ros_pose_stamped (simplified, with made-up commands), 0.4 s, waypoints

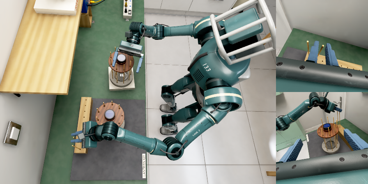R 512 72 1206, 20 94 -28, 98 -21 0, 110. L 725 406 1103, 81 9 -58, 11 -99 0, 19. Base. Camera 499 523 1972, -6 -39 -92, -100 -4 9
right_pose: {position: {x: 0.5117, y: 0.0718, z: 1.2062}, orientation: {x: -0.622, y: -0.505, z: -0.465, w: 0.378}}
right_gripper: {position: 0.1100}
left_pose: {position: {x: 0.7248, y: 0.4060, z: 1.1034}, orientation: {x: -0.887, y: -0.051, z: -0.457, w: 0.024}}
left_gripper: {position: 0.0185}
base: {forward: 0.0000, left: 0.0000, turn_left: 0.000}

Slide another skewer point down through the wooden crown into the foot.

right_pose: {position: {x: 0.5117, y: 0.0714, z: 1.2063}, orientation: {x: -0.621, y: -0.503, z: -0.467, w: 0.380}}
left_pose: {position: {x: 0.7247, y: 0.4059, z: 1.1040}, orientation: {x: -0.888, y: -0.045, z: -0.456, w: 0.022}}
left_gripper: {position: 0.0012}
base: {forward: 0.0002, left: -0.0004, turn_left: 0.000}
